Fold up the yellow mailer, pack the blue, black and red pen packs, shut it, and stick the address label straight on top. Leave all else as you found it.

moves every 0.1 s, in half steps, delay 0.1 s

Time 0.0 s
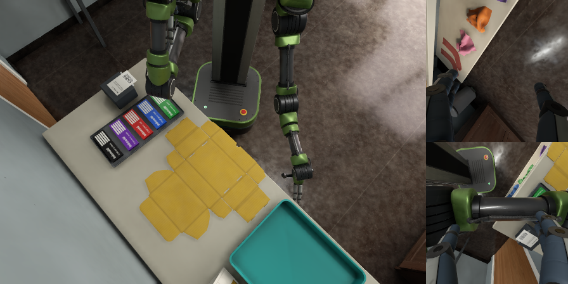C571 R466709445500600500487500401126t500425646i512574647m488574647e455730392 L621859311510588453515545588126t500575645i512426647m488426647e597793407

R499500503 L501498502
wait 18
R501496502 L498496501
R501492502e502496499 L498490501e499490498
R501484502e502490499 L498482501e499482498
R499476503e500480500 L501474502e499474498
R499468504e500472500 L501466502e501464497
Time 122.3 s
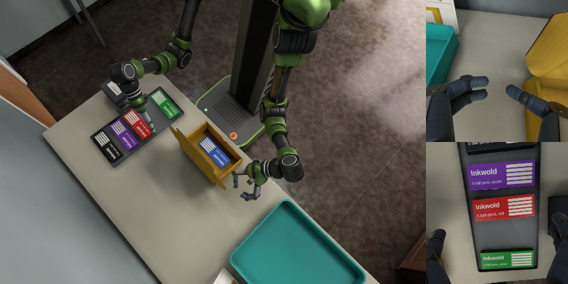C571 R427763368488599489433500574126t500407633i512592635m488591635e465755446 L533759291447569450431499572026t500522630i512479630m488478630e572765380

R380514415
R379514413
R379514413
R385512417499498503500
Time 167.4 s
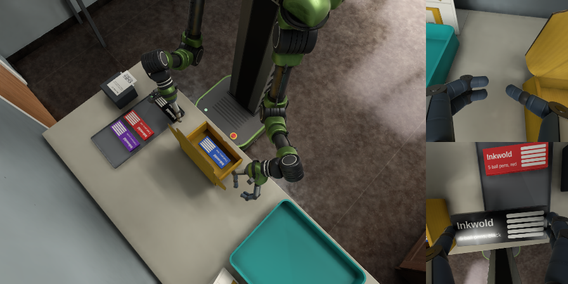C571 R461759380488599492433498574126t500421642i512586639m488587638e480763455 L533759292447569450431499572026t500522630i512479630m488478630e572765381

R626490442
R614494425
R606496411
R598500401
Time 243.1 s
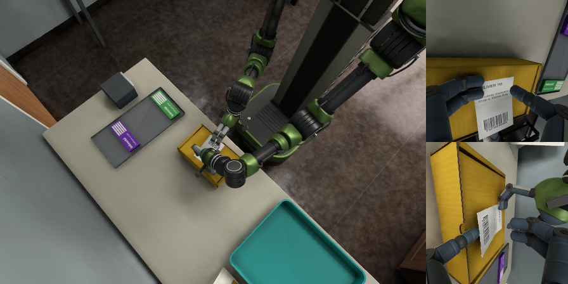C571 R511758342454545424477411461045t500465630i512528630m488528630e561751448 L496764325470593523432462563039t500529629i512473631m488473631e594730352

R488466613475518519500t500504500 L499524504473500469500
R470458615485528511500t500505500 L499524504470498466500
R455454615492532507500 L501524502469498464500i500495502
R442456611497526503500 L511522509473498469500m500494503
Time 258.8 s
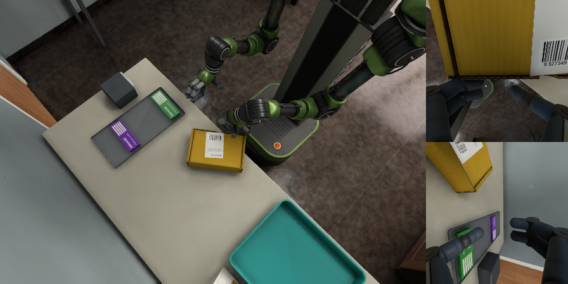C571 R484746382445536424479407471040t500471629i512528631m488528631e567754468 L530773359500600497403500524040t500529630i512472631m488472631e623751382

L498498408501550502500i500499500
L493498414500548500500
L492498429500542500500
L491496446500534500500
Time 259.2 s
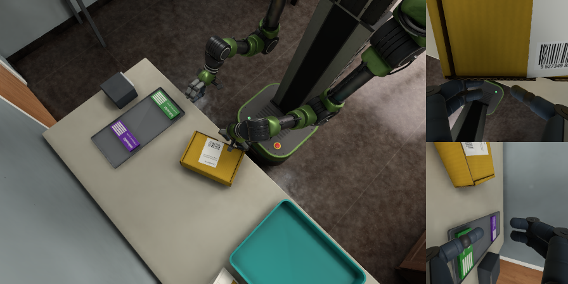C571 R484746382445536424479407471040t500471629i512528631m488528631e567754468 L530773345498600497413500549040t500529630i512472631m488472631e618749375

L497482472500522500500
L499462492i500501500
L490434503500498500500
L472414505500490500500
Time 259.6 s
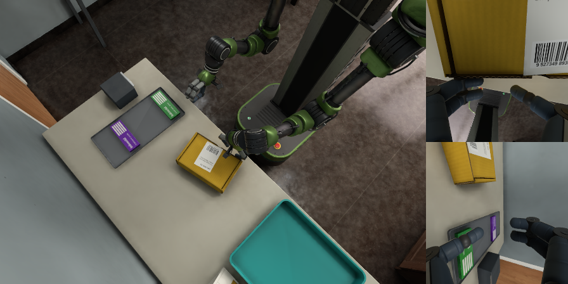C571 R484746382445536424479407471040t500471629i512528631m488528631e567754468 L529771338498600497421500562040t500529630i512472631m488472631e613747370

L439426501501484502500
L409452498501484502500
L389478494503486503500
L386488491501486504500
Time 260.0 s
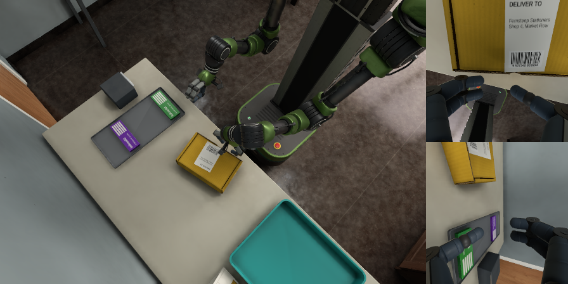C571 R484746382445536424479407471040t500471629i512528631m488528631e567754468 L521760338497600497417499556040t500529630i512472631m488472631e605743367

L414494494
hold
L483498499501498502500
hold
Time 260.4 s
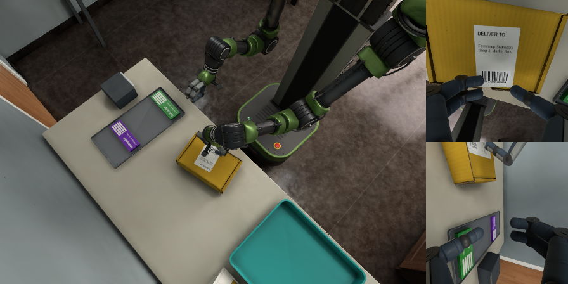C571 R484747382445536424479407471040t500471629i512528631m488528631e567754468 L506759337497600498414498551040t500529630i512472631m488472631e595736365

R503498501
hold
L506512500500498500500
L516532499504494499500
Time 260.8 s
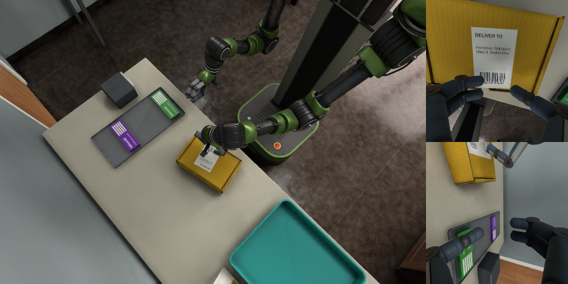C571 R484746382445536424479407471040t500471629i512528631m488528631e567754468 L505759337496600498414498551040t500529630i512472631m488472631e594736364

L520548498504492499500
L516552499504494499500
L508542499502496499500
L503526497
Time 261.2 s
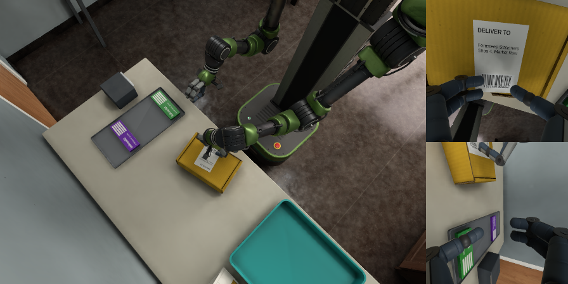C571 R484746382445536424479407471040t500471629i512528631m488528631e567754468 L507765336497600500412497548040t500529630i512472631m488472631e597738365

L496510489
L487506473m500501500
L479506456i500499501
L474506445
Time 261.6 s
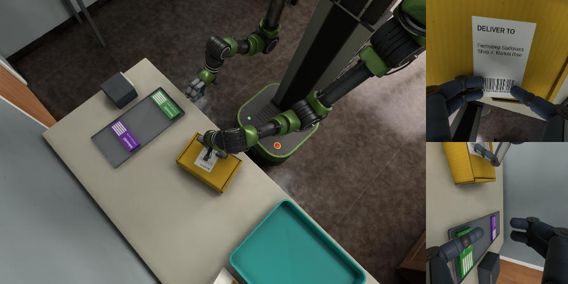C571 R484746383445536424479407471040t500471629i512528631m488528631e567754468 L507767335497600500412497548039t500529629i512473630m488472630e597738365

L478506450
L484506463
L491498478i500498502m500499501
L496484489t500501502i500497502
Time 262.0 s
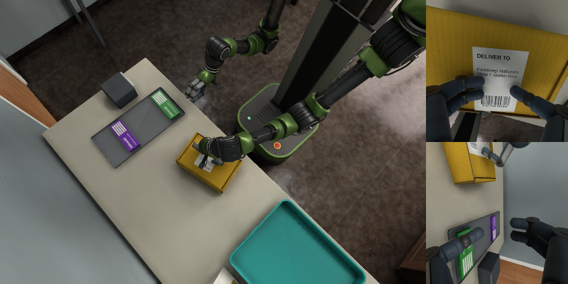C571 R484746382445536424479407471040t500471629i512528631m488528631e567754468 L503767328497600500412497548038t500528629i512473630m488473630e593733360

L500478494
L501478497
Lt500500499i500501500
Li500501499
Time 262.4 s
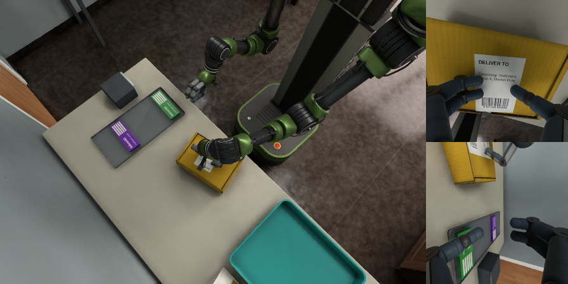C571 R484747382445536424479407471040t500471629i512528631m488528631e567754468 L502765326497600500412497548041t500529630i512471631m488472631e592732359

hold
hold
L518464486502508508500
L539432471505514515500
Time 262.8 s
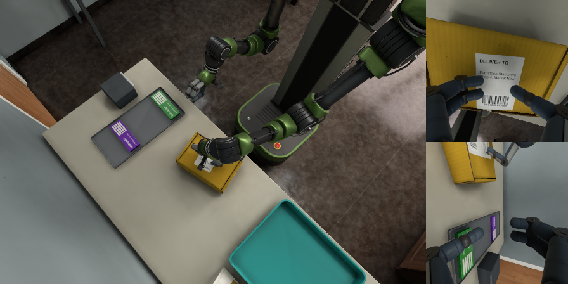C571 R484746382445536424479407471040t500471629i512528631m488528631e567754468 L502764327497600500412497548040t500529629i512472631m488472631e592732359

L566416456507516521500
L586420447507512521500
L600432445508506518500
L607440442509504514500
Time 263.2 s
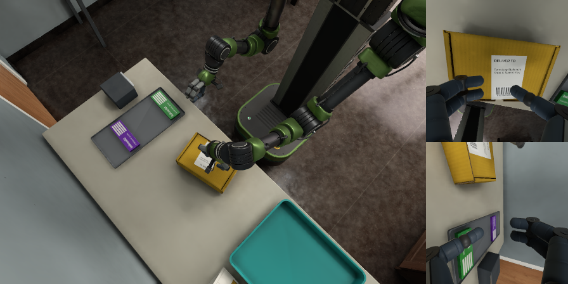C571 R484746382445536424479407471040t500471629i512528631m488528631e567754468 L510753321488599504416488553040t500529629i512472631m488472631e597734356

L609444441511502513500
L606448445510502511500
L577462460507500508500
L546478479
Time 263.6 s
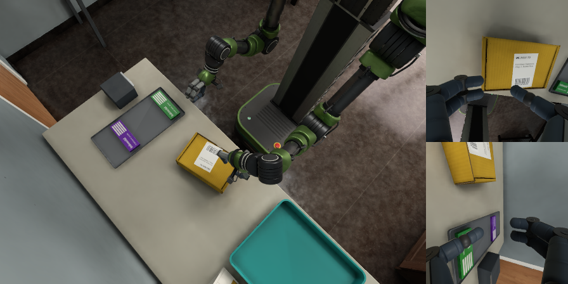C571 R484746382445536424479407471040t500471629i512528631m488528631e567754468 L526744312480598509419478554040t500529629i512472631m488472631e606736351

hold
hold
hold
hold
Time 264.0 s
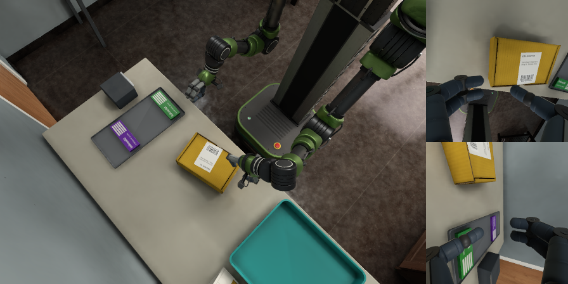C571 R484746382445536424479407471040t500471629i512528631m488528631e567754468 L532742309478597510419476553040t500529629i512472631m488472631e608737349

hold
hold
hold
hold
